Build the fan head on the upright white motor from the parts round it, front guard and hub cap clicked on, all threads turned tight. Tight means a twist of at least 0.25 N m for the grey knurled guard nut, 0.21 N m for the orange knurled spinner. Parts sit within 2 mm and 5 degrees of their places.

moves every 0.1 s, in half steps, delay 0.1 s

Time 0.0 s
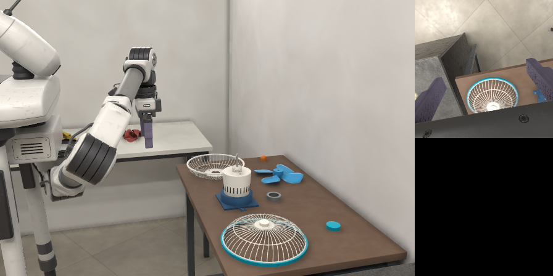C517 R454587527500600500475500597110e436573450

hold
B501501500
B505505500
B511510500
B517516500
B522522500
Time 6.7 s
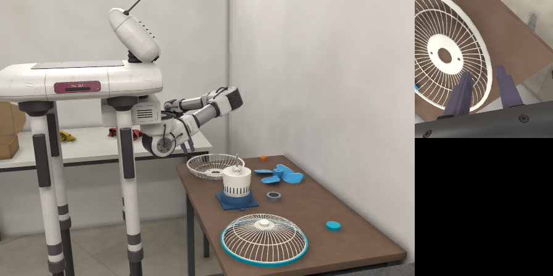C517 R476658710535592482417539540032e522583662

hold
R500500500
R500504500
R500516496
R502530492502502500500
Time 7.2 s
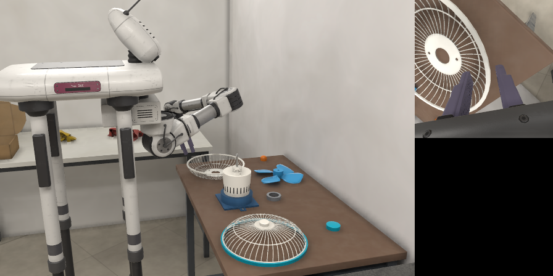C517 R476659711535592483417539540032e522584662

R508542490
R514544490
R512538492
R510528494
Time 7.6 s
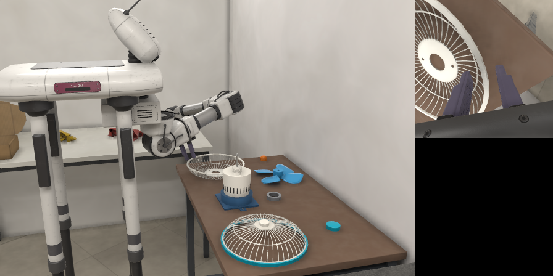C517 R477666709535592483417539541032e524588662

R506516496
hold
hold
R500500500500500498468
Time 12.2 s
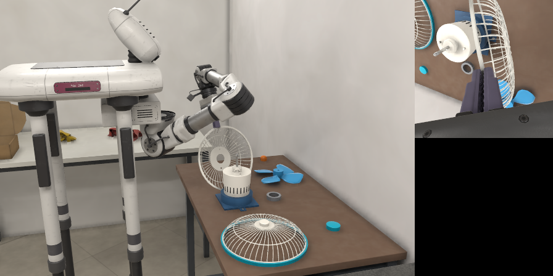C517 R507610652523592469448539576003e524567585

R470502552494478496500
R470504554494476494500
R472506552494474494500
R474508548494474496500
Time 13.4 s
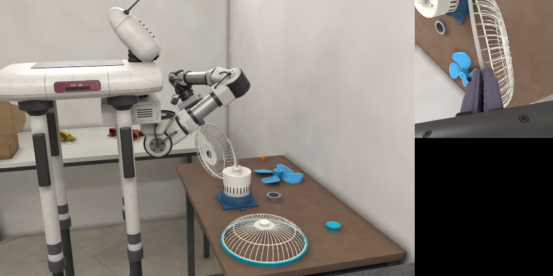C517 R492615679547585476424553537003e524561625

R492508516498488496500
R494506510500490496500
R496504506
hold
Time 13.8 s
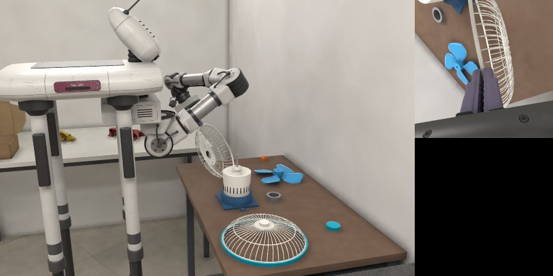C517 R490617682552583480422556529003e524561630

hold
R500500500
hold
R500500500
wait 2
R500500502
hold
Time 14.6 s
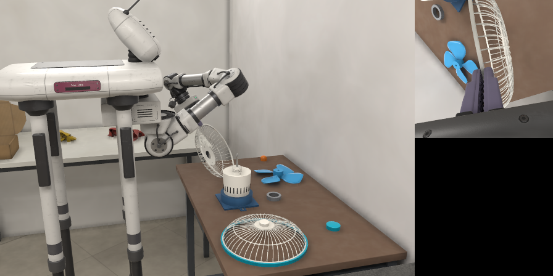C517 R490617683553583480422556529003e524561631

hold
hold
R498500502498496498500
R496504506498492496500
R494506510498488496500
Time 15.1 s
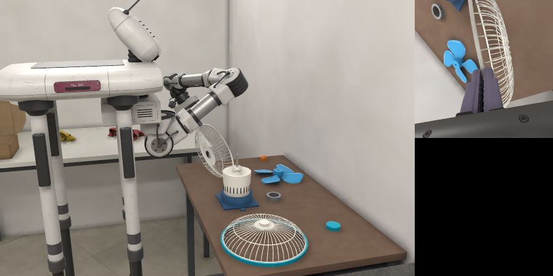C517 R489618683554582481422557527003e524561632

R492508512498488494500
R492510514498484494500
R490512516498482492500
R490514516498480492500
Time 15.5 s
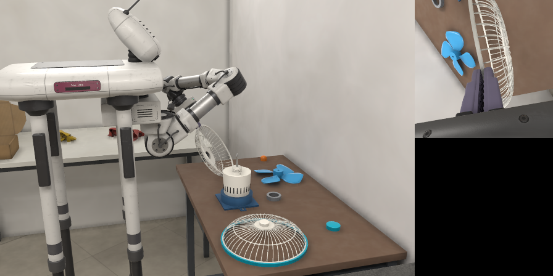C517 R488620686558580485422560518003e522561635

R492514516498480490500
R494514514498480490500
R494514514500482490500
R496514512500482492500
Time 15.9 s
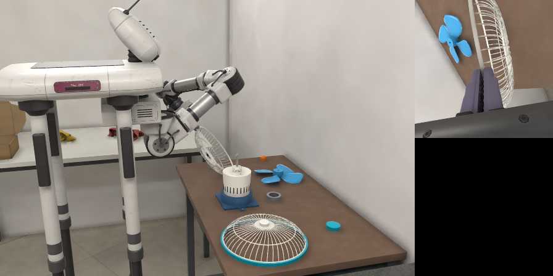C517 R486623689565576493425566507003e521561640

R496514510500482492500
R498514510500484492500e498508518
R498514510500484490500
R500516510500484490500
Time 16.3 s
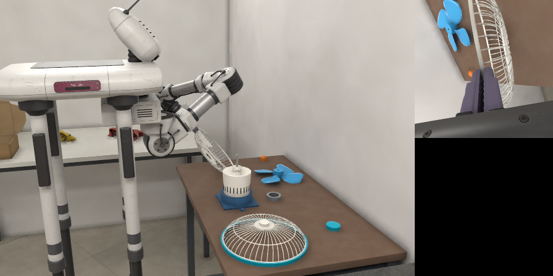C517 R486625691569572500428569499003e520562644

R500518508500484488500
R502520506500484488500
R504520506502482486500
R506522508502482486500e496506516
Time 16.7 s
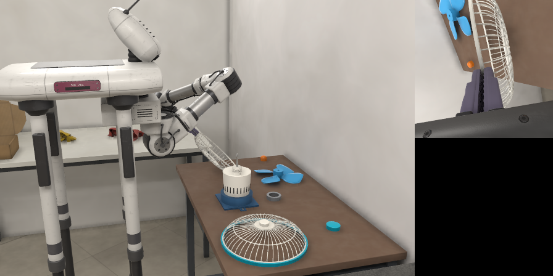C517 R486629693574566509434575491003e519562647

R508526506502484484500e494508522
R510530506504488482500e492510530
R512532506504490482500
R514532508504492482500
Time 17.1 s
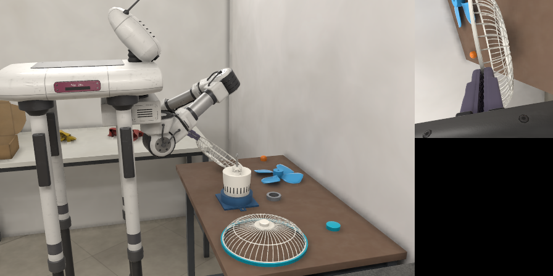C517 R487634694580557519444582486003e517564651

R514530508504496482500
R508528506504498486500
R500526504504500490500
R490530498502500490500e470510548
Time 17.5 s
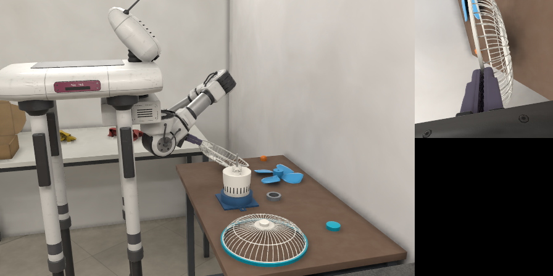C517 R490641696586546524456589487003e514566659

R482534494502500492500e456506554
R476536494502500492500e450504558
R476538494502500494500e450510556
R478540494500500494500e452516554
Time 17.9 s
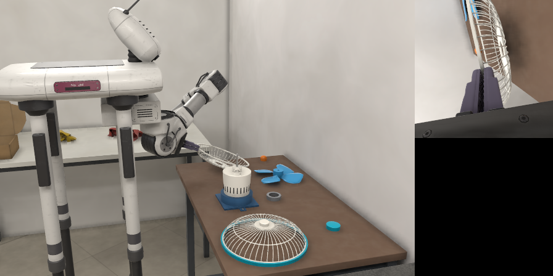C517 R487647695588540525462592489003e506568670

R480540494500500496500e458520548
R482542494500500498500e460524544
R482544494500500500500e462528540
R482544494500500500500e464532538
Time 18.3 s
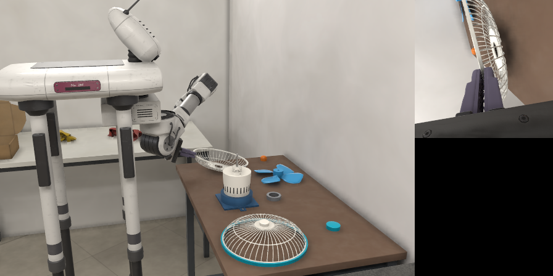C517 R482656694590535525466594490004e496572681

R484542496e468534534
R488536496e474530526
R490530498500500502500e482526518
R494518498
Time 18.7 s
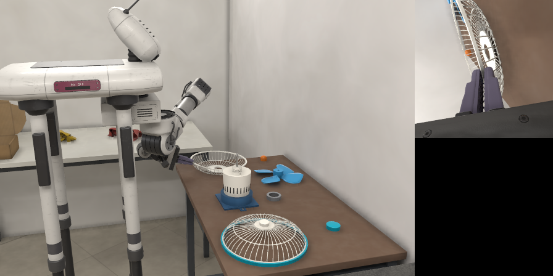C517 R479664693591534525467594490004e489579688

R498508500500500500516
hold
R500500500
hold
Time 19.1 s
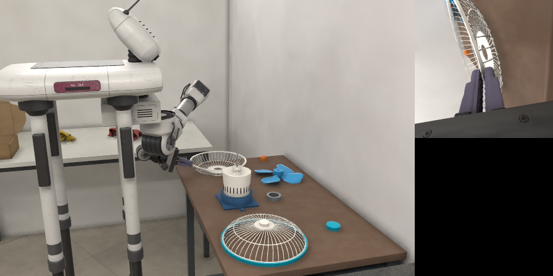C517 R479666693591533525468594490005e487581690

hold
hold
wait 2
R484490496500500504512
R470478492498500510500
